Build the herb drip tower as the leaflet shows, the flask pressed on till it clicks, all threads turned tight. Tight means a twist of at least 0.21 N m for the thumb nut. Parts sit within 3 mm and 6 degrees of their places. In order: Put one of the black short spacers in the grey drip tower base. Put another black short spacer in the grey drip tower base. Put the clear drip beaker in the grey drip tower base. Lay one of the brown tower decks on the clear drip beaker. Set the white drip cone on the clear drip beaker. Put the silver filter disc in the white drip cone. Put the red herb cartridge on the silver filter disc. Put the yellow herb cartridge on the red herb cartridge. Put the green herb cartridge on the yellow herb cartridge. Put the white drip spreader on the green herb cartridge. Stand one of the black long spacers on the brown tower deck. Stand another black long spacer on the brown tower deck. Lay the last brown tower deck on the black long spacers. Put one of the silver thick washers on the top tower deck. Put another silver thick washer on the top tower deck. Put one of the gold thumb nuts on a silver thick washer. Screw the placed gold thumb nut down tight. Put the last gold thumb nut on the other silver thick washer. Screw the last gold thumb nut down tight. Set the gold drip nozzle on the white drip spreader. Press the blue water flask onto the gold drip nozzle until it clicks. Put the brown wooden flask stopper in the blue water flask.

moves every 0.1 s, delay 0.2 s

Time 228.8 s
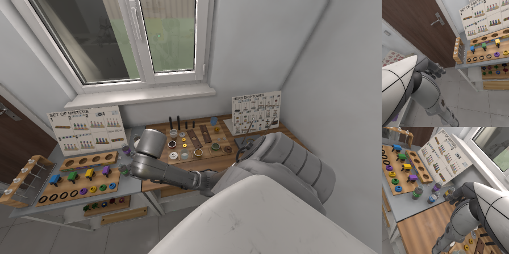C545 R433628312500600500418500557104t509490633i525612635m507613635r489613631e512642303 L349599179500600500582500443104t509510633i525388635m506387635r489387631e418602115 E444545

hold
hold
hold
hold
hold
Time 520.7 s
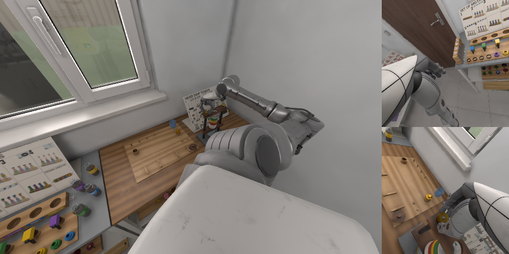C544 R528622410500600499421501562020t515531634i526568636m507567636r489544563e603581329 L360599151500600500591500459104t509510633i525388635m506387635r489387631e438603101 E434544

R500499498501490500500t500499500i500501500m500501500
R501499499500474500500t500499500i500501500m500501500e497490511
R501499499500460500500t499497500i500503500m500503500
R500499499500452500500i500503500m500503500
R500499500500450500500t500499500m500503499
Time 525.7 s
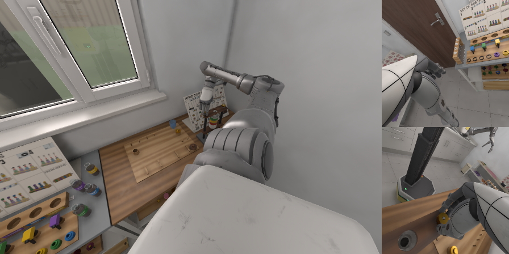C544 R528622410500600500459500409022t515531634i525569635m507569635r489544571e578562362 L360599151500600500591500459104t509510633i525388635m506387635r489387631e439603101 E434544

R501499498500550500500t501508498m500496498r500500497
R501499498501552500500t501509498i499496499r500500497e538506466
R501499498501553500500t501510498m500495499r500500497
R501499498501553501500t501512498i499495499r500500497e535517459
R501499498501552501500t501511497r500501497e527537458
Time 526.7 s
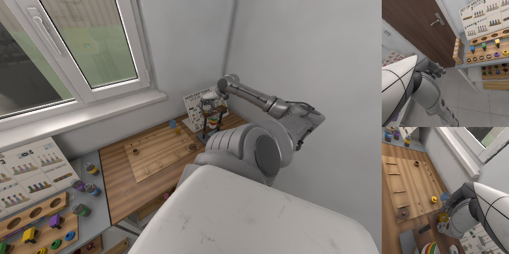C544 R528622410501600499416501554020t516532634i526568635m506569635r489545561e603581330 L360599151500600500591500459104t509510633i525388635m506387635r489387631e438603101 E434544

R500499499501501501500t500499500i500501500m500501500
R500499499501490500500t500499500
R501499499500473500500t500499500i500501500m500501500
R501499499500459500500t500497500i500503500m500503500e493484521
R500499500500452500500m500504500
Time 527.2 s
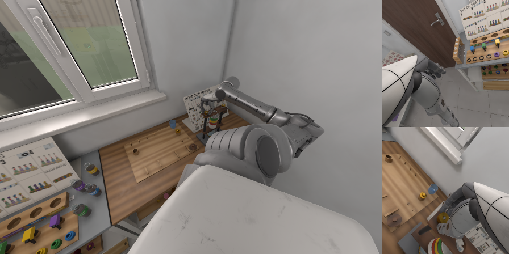C544 R528622410500600500414500550024t515530634i526570635m507571636r489545563e603581330 L360599151500600500591500459104t509510633i525388635m506387635r489387631e438603101 E434544

R500499500500450500500r500499502
R500499500499449500500i500501500m500501500r500499505
R500498499499450500500i500501500r500499506
R500498499499450500500r500499505
R500498499499450499500t501503500i500498500m500497500r500500504
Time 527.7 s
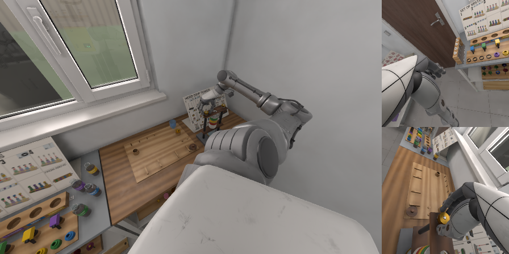C544 R528622410500600501403500475030t515527634i526573635m507574636r489544566e592575346 L360599151500600500591500459104t509510633i525388635m506387635r489387631e438603101 E434544

R500498499499450499500t501506500i500495500m500494500e467467536
R501498499500453499500i500495500m500494500e472450531
R502498499500467499500t500500499i500495500m500494500e478457523
R501498499500483499500t500499500i500495500m500499500e487476512
R501498499500496499500t501504499i500499499m500498499
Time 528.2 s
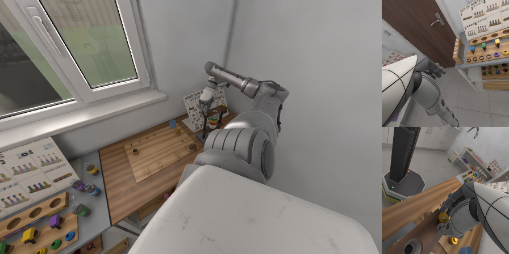C544 R528623410500600501454500411022t515530635i526569636m507569636r489544571e578560361 L360599151500600500591500459104t509510633i525388635m506387635r489387631e439603101 E434544

R502498499500506500500t501510498i499498499m500497498r500500499
R502499499500525500500t502514497i499496499m500495498r500500497
R501499498500541500500t501514497i499495499m499494498
R501499498500550500500t501513497r500500497
R501499498500552501500t501513497i499495498r500500497
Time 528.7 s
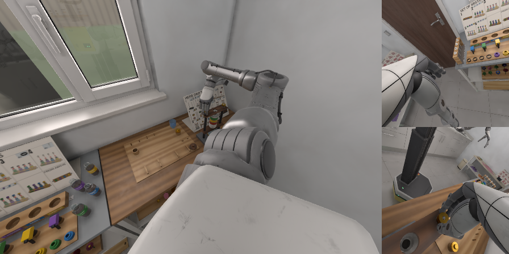C544 R528621410501600500442501418020t515531634i526568636m507568636r489544569e583558358 L360598151500600500591500459104t509510633i525388635m506387635r489387631e438602100 E434544

R501499498500552501500t501513496r500500497e537516462
R501499499501552501500t501513497r500500497e534529457
R500499499501552501500t501512497r500501497e528537457
R500499498501552501500t501512497m500494497r500501497e520542459
R501499498501552501500t501512497r500501497e515534464
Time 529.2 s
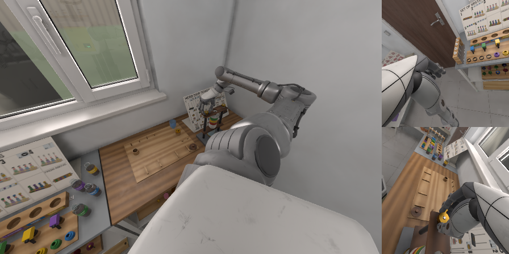C544 R528622410501600500400501504020t515532634i526568635m506568636r489544564e600569340 L360599151500600500591500459104t509510633i525388635m506387635r489387631e438603101 E434544

R500499499501548501500t501512497m500493497
R499498499501530501500t500511497r500501498
Rt500511497r500502499
R500499499501502500500t500512497
Rt500512497
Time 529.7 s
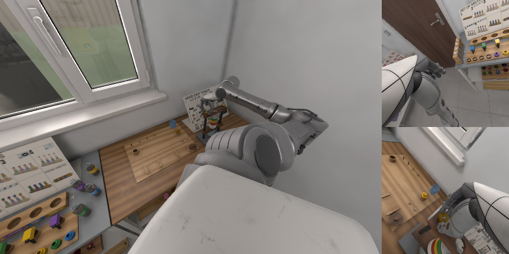C544 R528622410500600499422500562020t515532634i526568635m506568636r489546560e604579329 L360599151500600500591500459104t509510633i525388635m506387635r489387631e438603101 E434544

Rt500512497
Rt500508498i499496499m500495498
R500499499500502500500t500502500i500499500m500499500
R500499499500503500500t500499500i500501500m500501500
R501499499500499500500
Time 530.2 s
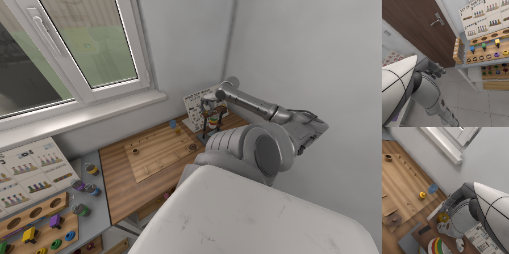C544 R528622410500600500423500564022t515530635i526568635m506569636r489547560e604580329 L360599151500600500591500459104t509510633i525388635m506387635r489387631e438603101 E434544

R501499499500490500500i500501500m500501500
R501499499500473500500t500499500i500501500m500501500e497488512
R501499500500459500500t499497500i500503500m500503500
R500499500500452500500t499496500i500503500m500504500
R500499500500450500500t500498500m500502500
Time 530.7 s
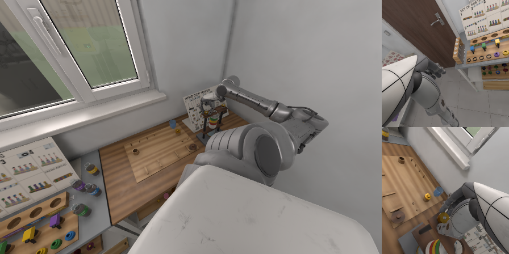C544 R528622410501600500404501528027t515528635i526571635m506572636r489547560e603576333 L360599151500600500591500459104t509510633i525388635m506387635r489387631e438603101 E434544

R500498500499450501500i500502500m500501500r500498505
R500498500499450500500r500497507
R500498499499450500500t500501500r500497507
R500498499499450499500t501504500i500498500m500497499r500499507
R500498499499450499500t501506500i500495500m500494499e465476535
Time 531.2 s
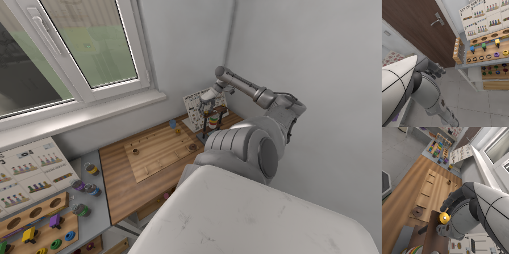C544 R528622410499600501417500444030t515527634i526573635m506574636r489544568e590572350 L360599151500600500591500459104t509510633i525388635m506387635r489387631e438603101 E434544

R500498499500453499500t501506500i500495500e468459533
R501498499500467499500t500501500i500495500m500495500e478461522
R501498499500483499500t500500499i500495500m500496500e487475512
Rt501505499i500499500m501500500
R502498499500506500500t501510498i499498499m500499499r500500498e503491498
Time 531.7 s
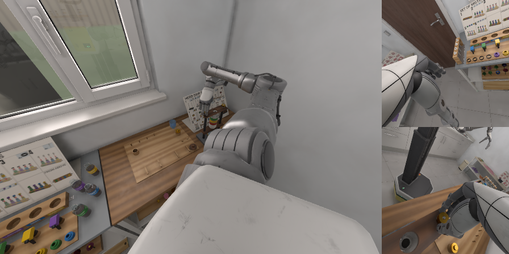C544 R528622410500600500462500408022t515529635i526568636m506567635r489544572e578557362 L360598151500600500591500459104t509510633i525388635m506387635r489387631e439602101 E434544

R502499499500525500500t502514497i499496498m500497498r500500497
R502499498500542500500t501514496i499494498m500496498r500500497
R502499497500550500500t501513497r500500497
R501499497500552501500t501512497r500500497e539516465
R501499498500552501500t501512497r500500497e537527461
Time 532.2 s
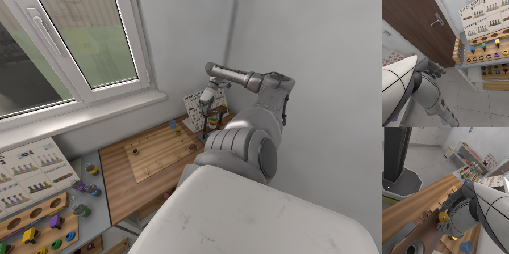C544 R528623410501600500417501444020t515532634i526568635m507567635r489544567e587558355 L360599151500600500591500459104t509510633i525388635m506387635r489387631e439603101 E434544

R501498498500552501500t501513497r500500497e534536457
R501499497500553501500t501513497r500501497e528542456
R500499497501553501500t501512497r500501497e521541458
R500499498501552501500e513541463
R500498498501548501500t501508498i499495499m500497499e507534471
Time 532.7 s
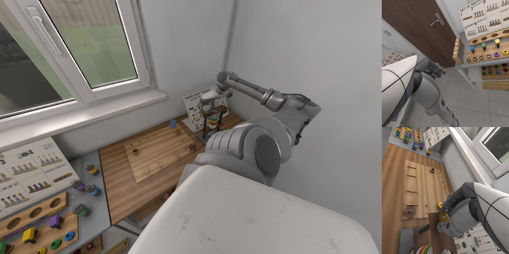C544 R528622410501600499403501523019t516532634i526568636m507568635r489545563e601574336 L360599151500600500591500459104t509510633i525388635m506387635r489387631e438603101 E434544

R499498498501532501500t500502500i500499500m500499500r500500501
R499498498501514501500t500499500i500500499m500500499
R499499498501500500500i500501500m500501500
R500499498501490500500t500500499i500501500
R500499499500474500500t500499500i500501500m500501500
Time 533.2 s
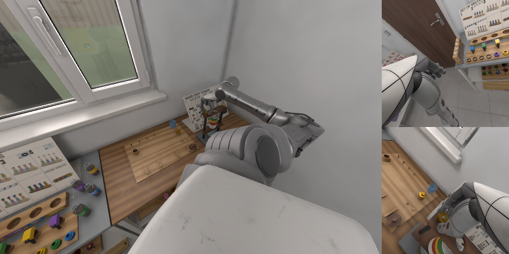C544 R528622410500600500423500563023t515530635i526570635m507569635r489545563e603583328 L360599151500600500591500459104t509510633i525388635m506387635r489387631e438603101 E434544

R501499499500459500500t500497500i500503500m500503500
R501499500500452500500t499496500i500504500m500504500e485487529
R500499500500450501500t500498500m500504500
R499498500499450500500t500499500m500501500r500499502
R500498500499450500500r500499505
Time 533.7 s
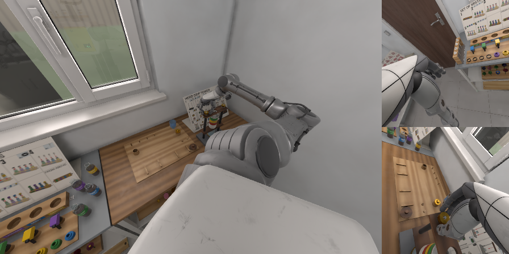C544 R528622410500600501400500501031t515527634i526574636m507574635r489545563e598577339 L360599151500600500591500459104t509510633i525388635m506387635r489387631e438603101 E434544

R500498499499450500500t500501500r500499506
R500499499499450499500t501504500i499497500m500498500r500499506
R500498499500450499500t501506500i499494500m500495500e468467535
R501498499500454499500t500501500i500494500e472449531
R502498499499468499500i500494500m500495500e479456521
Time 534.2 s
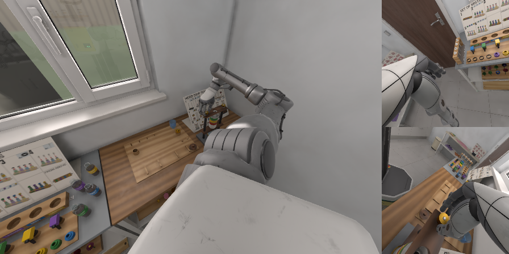C544 R527622410499600501436500423026t515529635i525571636m507571635r489543571e583569357 L360598151500600500591500459104t509510633i525388635m506387635r489387631e438603101 E434544

R502498499499484499500i500494500m500495500
R502498499500496499500i500499499m500495500e496491503
R502499499500506499500t501505499i499496498m500499499
R502499499500524499500t501510498i499495498m499498498r500501498
R501500500500542500500t501513497i499493498m499495497r500500497
